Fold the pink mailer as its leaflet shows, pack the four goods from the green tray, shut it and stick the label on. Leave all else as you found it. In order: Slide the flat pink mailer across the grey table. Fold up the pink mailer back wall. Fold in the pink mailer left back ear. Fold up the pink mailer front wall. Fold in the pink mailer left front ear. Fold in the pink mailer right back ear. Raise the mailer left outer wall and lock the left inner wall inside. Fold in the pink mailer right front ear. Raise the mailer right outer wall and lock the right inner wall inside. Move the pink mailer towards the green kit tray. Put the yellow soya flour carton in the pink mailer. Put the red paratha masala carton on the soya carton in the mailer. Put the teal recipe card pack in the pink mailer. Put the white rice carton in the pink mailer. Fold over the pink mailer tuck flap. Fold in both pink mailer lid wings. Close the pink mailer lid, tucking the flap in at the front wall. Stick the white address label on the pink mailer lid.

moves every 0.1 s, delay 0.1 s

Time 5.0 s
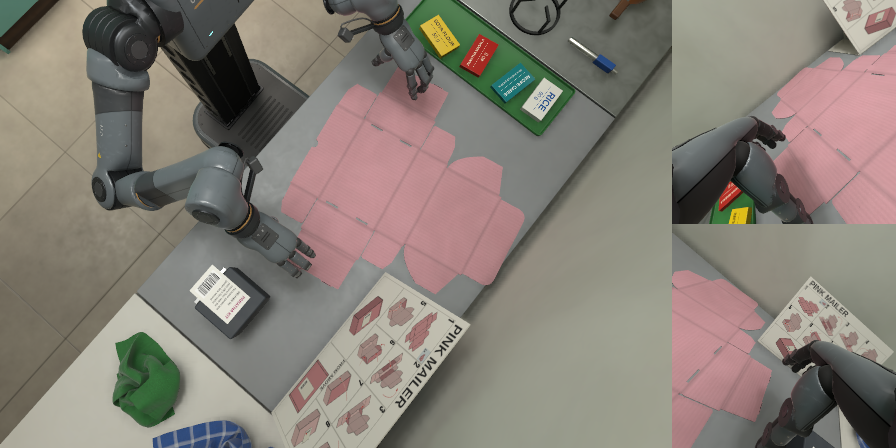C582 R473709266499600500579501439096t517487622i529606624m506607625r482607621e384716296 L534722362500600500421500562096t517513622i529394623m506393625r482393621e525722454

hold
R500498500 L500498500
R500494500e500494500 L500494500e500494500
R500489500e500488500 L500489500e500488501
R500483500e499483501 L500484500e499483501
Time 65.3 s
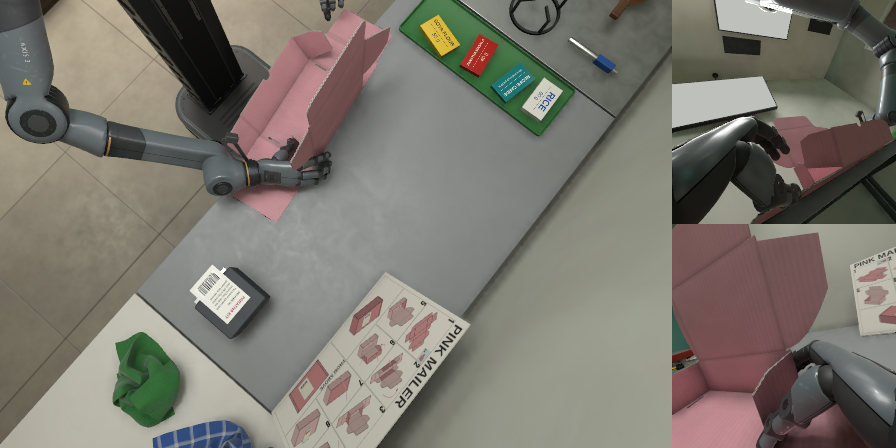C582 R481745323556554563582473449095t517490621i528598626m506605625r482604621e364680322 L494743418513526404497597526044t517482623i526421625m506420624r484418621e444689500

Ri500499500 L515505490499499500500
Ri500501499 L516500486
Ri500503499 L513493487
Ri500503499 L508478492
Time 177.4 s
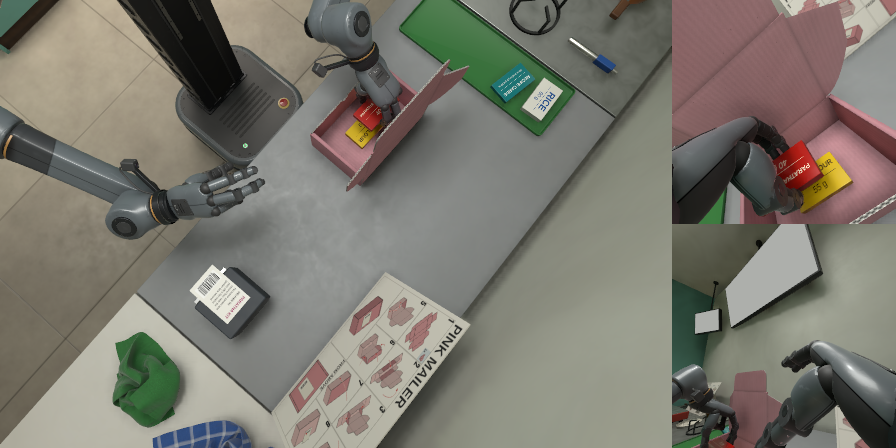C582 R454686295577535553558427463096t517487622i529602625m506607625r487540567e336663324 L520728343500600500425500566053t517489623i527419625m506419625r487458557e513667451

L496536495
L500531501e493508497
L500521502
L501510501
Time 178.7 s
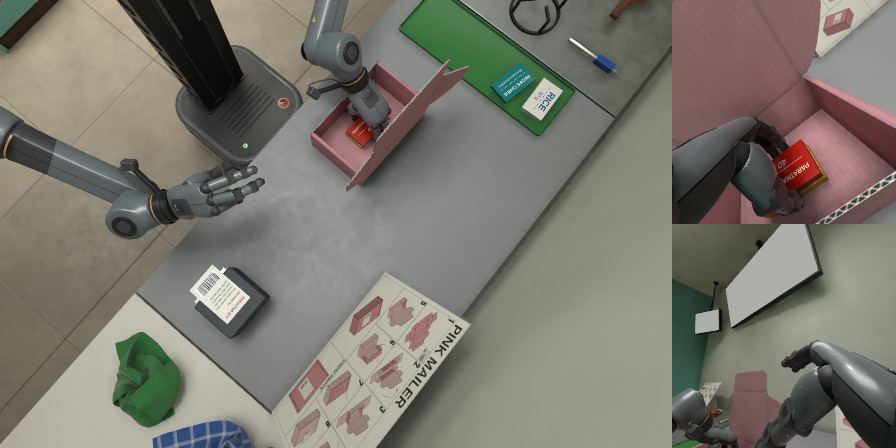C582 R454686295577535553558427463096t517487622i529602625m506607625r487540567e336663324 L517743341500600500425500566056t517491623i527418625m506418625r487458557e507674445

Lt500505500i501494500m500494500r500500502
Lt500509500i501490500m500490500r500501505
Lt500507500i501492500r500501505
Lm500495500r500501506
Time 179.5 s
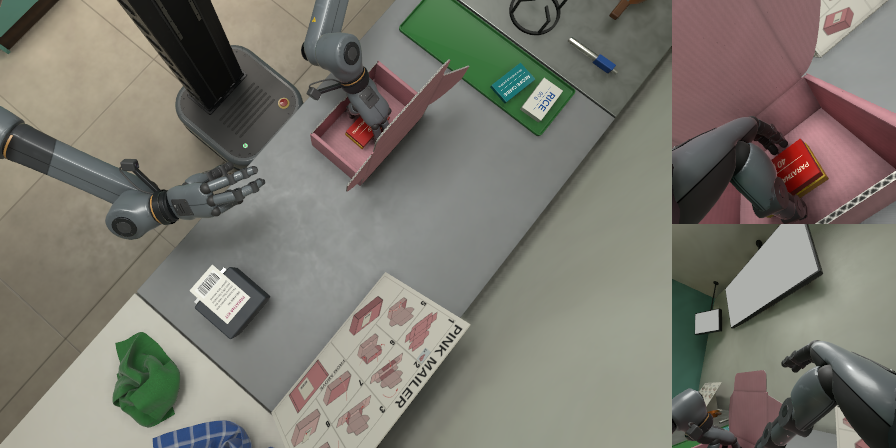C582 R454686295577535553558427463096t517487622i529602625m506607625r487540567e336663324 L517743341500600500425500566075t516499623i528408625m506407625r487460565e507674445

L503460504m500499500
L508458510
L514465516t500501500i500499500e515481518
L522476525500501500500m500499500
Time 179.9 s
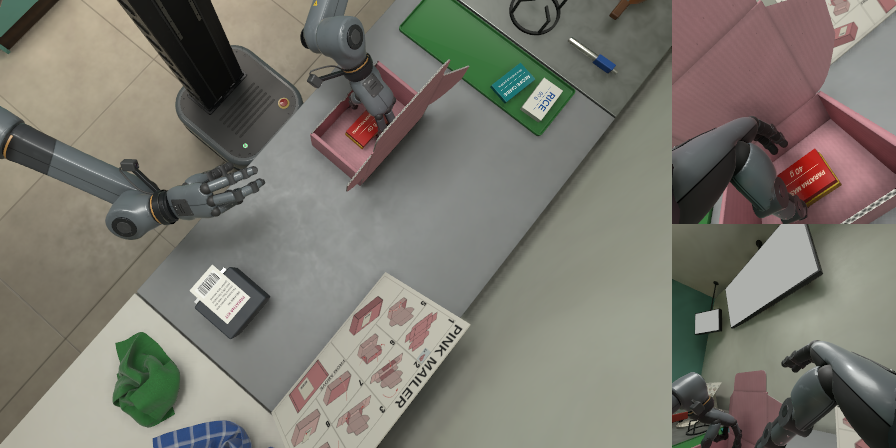C582 R454686295577535553558427463096t517487622i529602625m506607625r487540567e336663324 L518732342500600499425501566076t516500623i528407625m506407625r487460567e511669449

L528486532t500502500i500498500m500499500
L533494538500501500500m500499500
L536498541m500499500
L537500542501502500500i500499500m500499500e503479536
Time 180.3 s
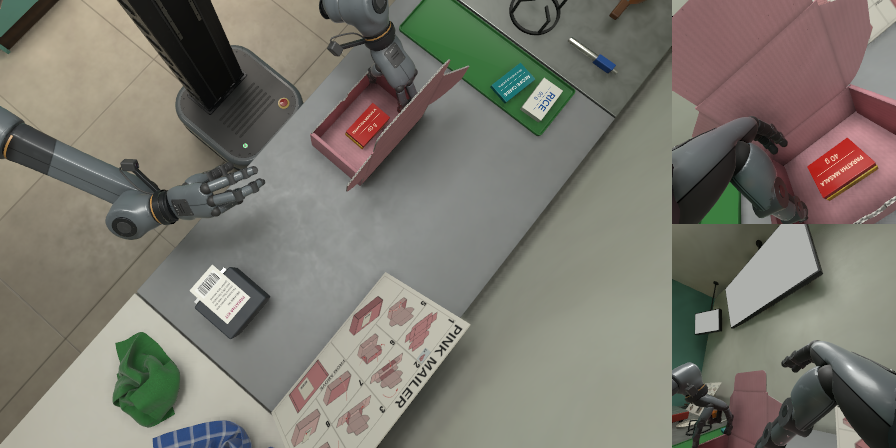C582 R454686295577535553558427463096t517487622i529602625m506607625r487540567e336663324 L531723356501600499426501567079t516501623i528406625m506406625r487460567e516662463

L537502541e502477533
L537504539500502500500
L538506539500503500500
L539508539500503500500
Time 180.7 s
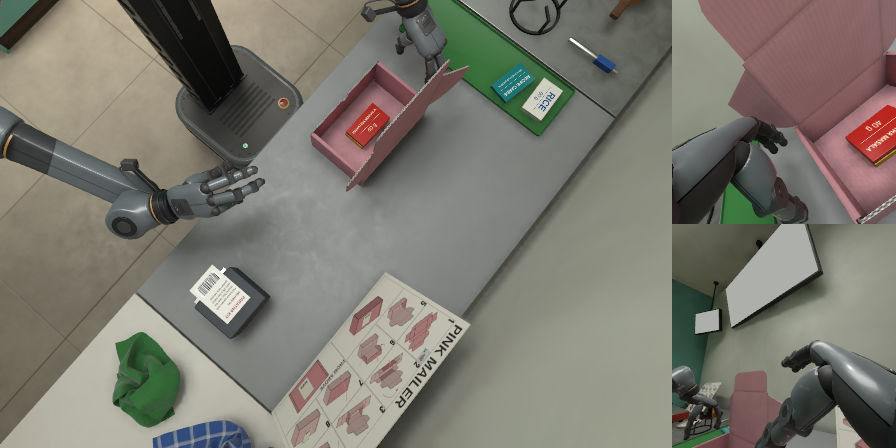C582 R454686295577535553558427463096t517487622i529602625m506607625r487540567e336663324 L547724373501600500428500569080t516502623i528405625m506405625r487460567e516654478

L539508538500503500500
L539510532500504500500
L540512524500505500500
L542517511500506500500
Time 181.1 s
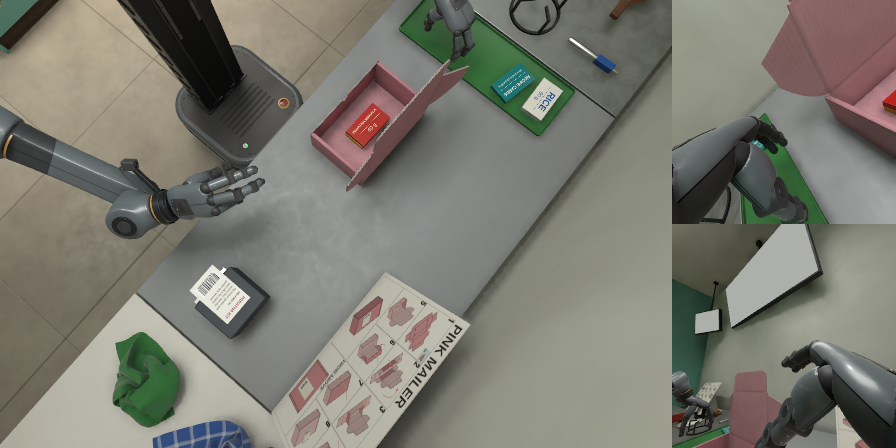C582 R454686295577535553558427463096t517487622i529602625m506607625r487540567e336663324 L564728389500600500432500573080t516502623i528405625m506405625r487460567e515648485

L540519501500506500500
L525512497e508501479
hold
L500500500
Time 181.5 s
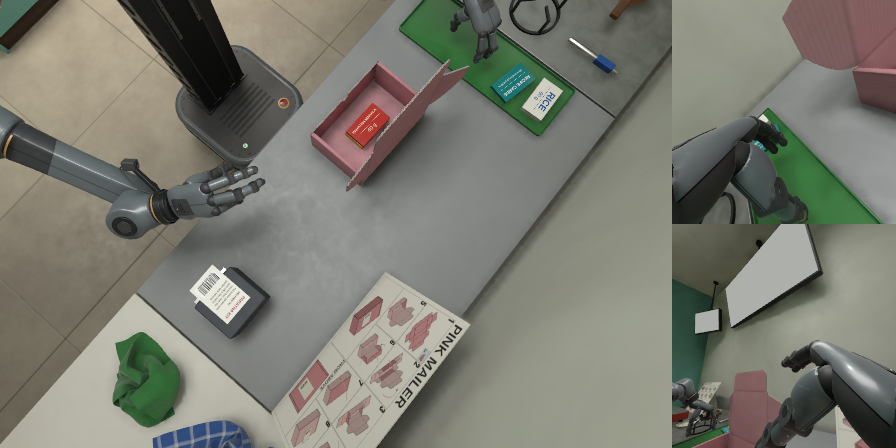C582 R454686295577535553558427463096t517487622i529602625m506607625r487540567e336663324 L579734391499600499438500578080t516502623i528405625m506405625r487460567e519648477

L498499501500500499500
L499500501
hold
hold
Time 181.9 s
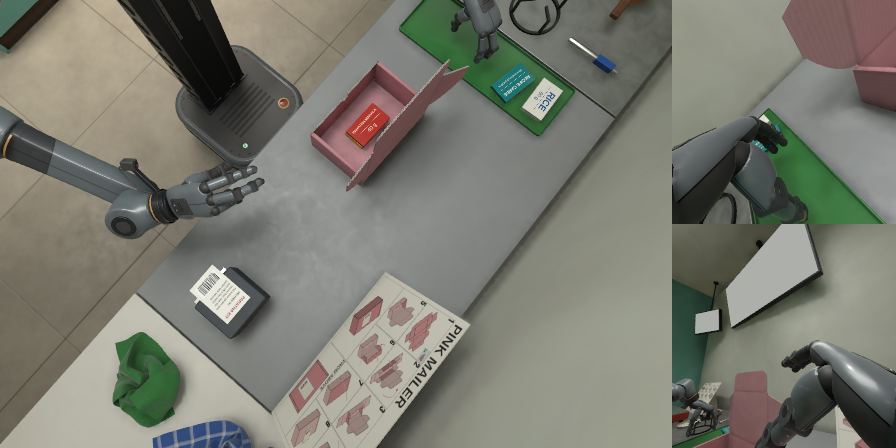C582 R454685295577535553558427463096t517487622i529602625m506607625r487540567e336663324 L579734391500600500438501578080t516502623i528405625m506405625r487460567e519648477

hold
hold
L499500500
hold
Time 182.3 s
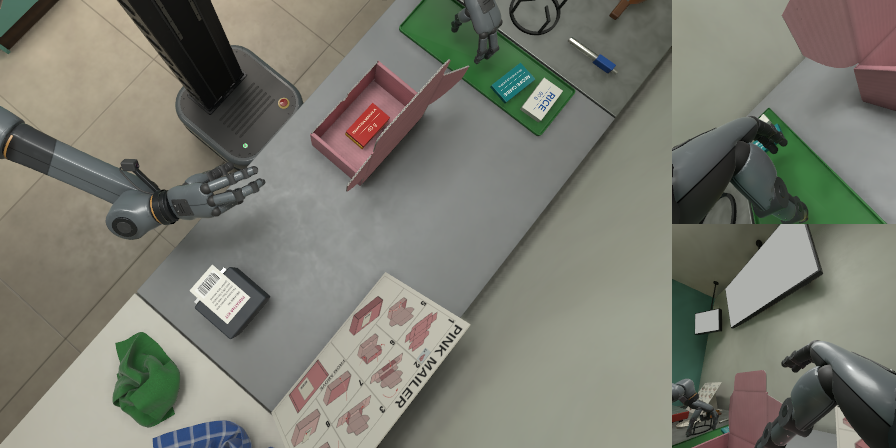C582 R454686295577535553558427463096t517487622i529602625m506607625r487540567e336663324 L580735391500600500438501578080t516502623i528405625m506405625r487460567e519648477

hold
hold
B504500500
B515500500
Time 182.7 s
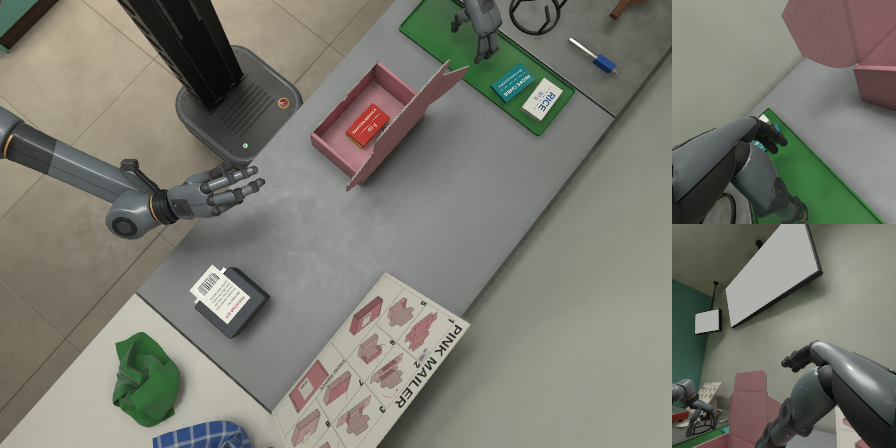C582 R454686295577535553558427463096t517487622i529602625m506607625r487540567e336663324 L579735391500600500438501578080t516502623i528405625m506405625r487460567e518648477

B530500500
R504502496501500500500 B544500500
B552500501
B553500501
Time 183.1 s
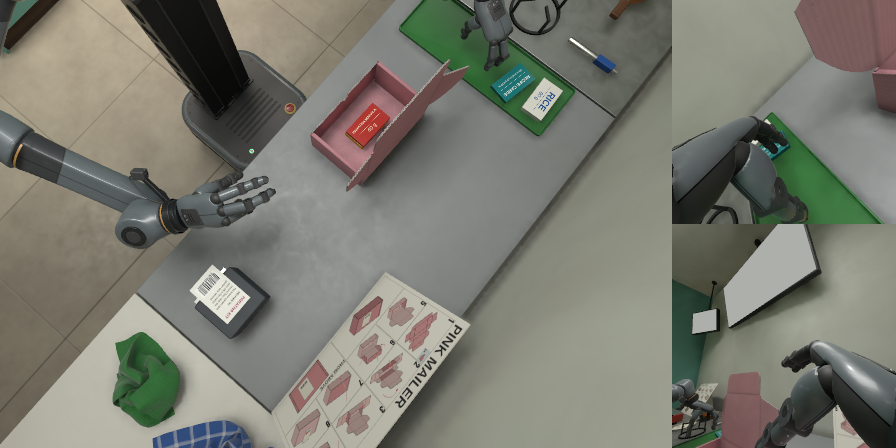C582 R459685291578534553557427463096t517487622i529602625m506607625r487540567e344663317 L585734386501600499438501578080t516502623i528405625m506405625r487460567e527648469

B549500501
B539500501
B526500501
hold
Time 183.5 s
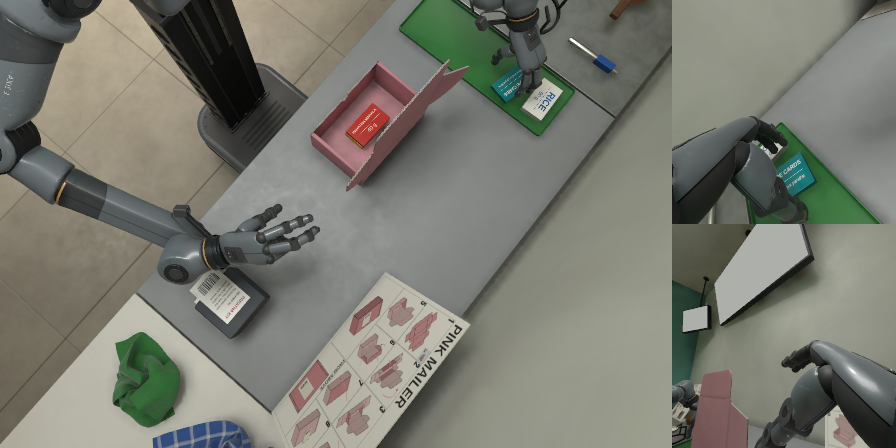C582 R478686274578534553558428462096t517487622i529602625m506607625r487540567e361663303 L604735370500600500438500578080t516502623i528405625m506405625r487460567e543648456

hold
hold
hold
hold
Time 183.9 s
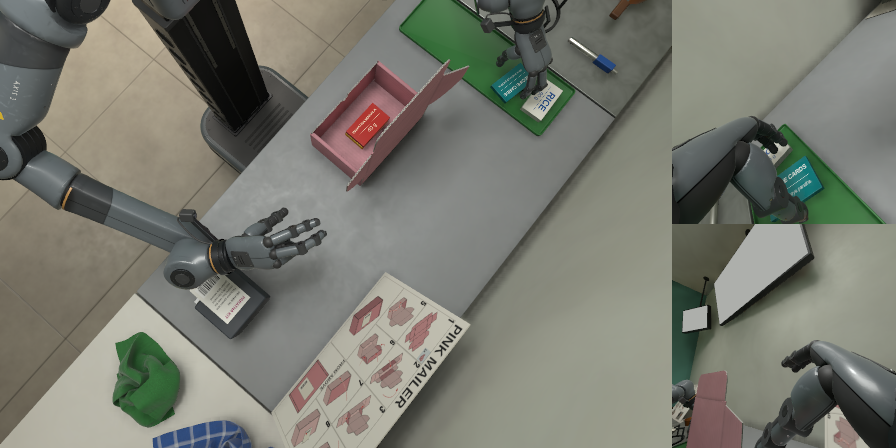C582 R481685273577534553558427463096t517487622i529602625m506607625r487540567e363663301 L606734369500600500438501578080t516502623i528405625m506405625r487460567e545648454

hold
hold
hold
hold
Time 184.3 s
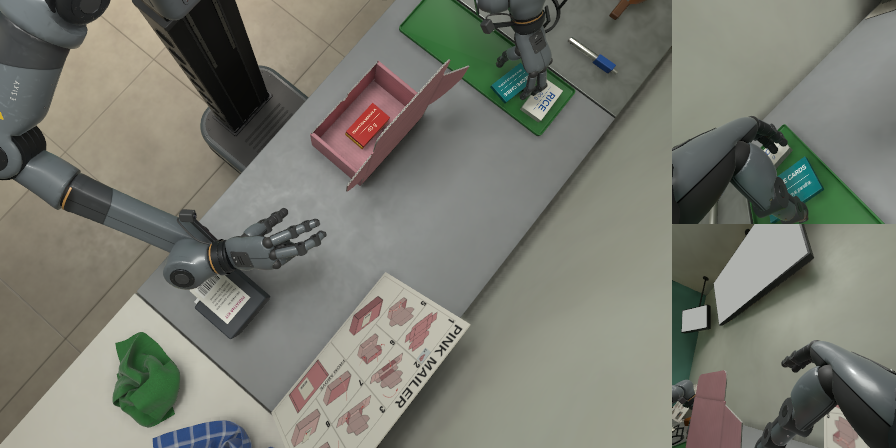C582 R481686272578534553558427462096t517487622i529602625m506607625r487540567e363663302 L606735368500600500438500578080t516502623i528405625m506405625r487460567e545648454

hold
L499511501
L498521501
L498521501
